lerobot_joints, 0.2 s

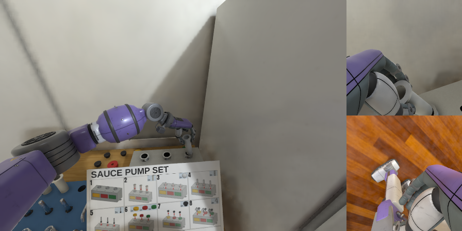R joints -11 29 -45 52 7 21 -152, -28 -214 491, 75 43 -50, -60 12 -79, 30, tips 15 25 124, 21 69 125, 4 69 126, -12 70 122. L joints 100 36 -72 84 91 -48 -19, 611 39 1006, 12 -21 -97, -50 83 -24, 21, tips 15 -28 124, 24 -64 125, 6 -64 125, -10 -42 56. Torso joints 439. Base. Camera 173 18 1353, 88 17 -45, 20 -98 0
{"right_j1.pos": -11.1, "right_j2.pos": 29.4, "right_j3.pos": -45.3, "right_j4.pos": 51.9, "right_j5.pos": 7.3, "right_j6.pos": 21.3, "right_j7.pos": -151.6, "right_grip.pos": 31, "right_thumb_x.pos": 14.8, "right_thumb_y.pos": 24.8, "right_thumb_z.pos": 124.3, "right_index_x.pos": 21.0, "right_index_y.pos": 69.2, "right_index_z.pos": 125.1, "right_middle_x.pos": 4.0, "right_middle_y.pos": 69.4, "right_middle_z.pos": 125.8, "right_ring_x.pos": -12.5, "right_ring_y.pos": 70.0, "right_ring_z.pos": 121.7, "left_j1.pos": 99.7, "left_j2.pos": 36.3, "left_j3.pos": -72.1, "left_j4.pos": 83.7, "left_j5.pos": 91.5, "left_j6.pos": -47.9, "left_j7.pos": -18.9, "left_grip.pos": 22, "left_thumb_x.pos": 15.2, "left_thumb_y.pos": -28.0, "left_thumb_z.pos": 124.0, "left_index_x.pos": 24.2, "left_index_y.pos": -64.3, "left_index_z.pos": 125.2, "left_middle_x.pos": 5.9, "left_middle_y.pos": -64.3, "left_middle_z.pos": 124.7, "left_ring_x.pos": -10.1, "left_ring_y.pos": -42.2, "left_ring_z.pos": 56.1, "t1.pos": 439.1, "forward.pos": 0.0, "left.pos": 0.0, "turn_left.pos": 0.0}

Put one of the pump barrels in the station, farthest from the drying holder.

{"right_j1.pos": -11.1, "right_j2.pos": 29.4, "right_j3.pos": -45.3, "right_j4.pos": 51.9, "right_j5.pos": 7.3, "right_j6.pos": 21.3, "right_j7.pos": -151.6, "right_grip.pos": 31, "right_thumb_x.pos": 14.6, "right_thumb_y.pos": 24.5, "right_thumb_z.pos": 124.3, "right_index_x.pos": 21.0, "right_index_y.pos": 69.1, "right_index_z.pos": 124.8, "right_middle_x.pos": 4.0, "right_middle_y.pos": 69.4, "right_middle_z.pos": 125.8, "right_ring_x.pos": -12.5, "right_ring_y.pos": 70.3, "right_ring_z.pos": 121.8, "left_j1.pos": 99.1, "left_j2.pos": 36.6, "left_j3.pos": -72.1, "left_j4.pos": 83.9, "left_j5.pos": 91.3, "left_j6.pos": -47.6, "left_j7.pos": -19.3, "left_grip.pos": 7, "left_thumb_x.pos": 17.2, "left_thumb_y.pos": -49.1, "left_thumb_z.pos": 117.6, "left_index_x.pos": 22.1, "left_index_y.pos": -53.1, "left_index_z.pos": 122.1, "left_middle_x.pos": 5.5, "left_middle_y.pos": -54.9, "left_middle_z.pos": 121.2, "left_ring_x.pos": -10.0, "left_ring_y.pos": -41.4, "left_ring_z.pos": 56.4, "t1.pos": 439.1, "forward.pos": -0.2, "left.pos": 0.1, "turn_left.pos": 0.0}
